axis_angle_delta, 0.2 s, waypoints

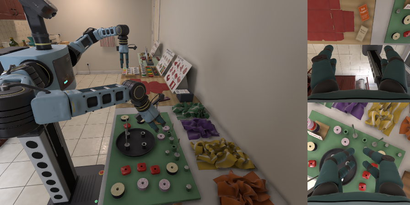R 551 -275 1045, 44 21 -87, 42 -91 -1, 18, tips 19 -17 131, 19 17 131, -19 17 131, -19 -17 131. L 402 304 1170, 0 0 -100, 0 -100 0, 112, tips 19 66 131, 19 -66 131, -19 -66 131, -19 66 131. Base. Camera 455 -787 1444, 13 87 -48, 99 -14 2

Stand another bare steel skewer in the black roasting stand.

right position: 6.7 -2.5 -1.0; rotation: -0.10 -0.14 -0.98 6.1; gripper: 1.8; index: 0.0 0.0 0.0; middle: 0.0 0.0 0.0; ring: 0.0 0.0 0.0
left position: 0.0 0.0 0.0; rotation: -0.73 0.67 -0.14 0.1
base: 0.0 0.0 0.0
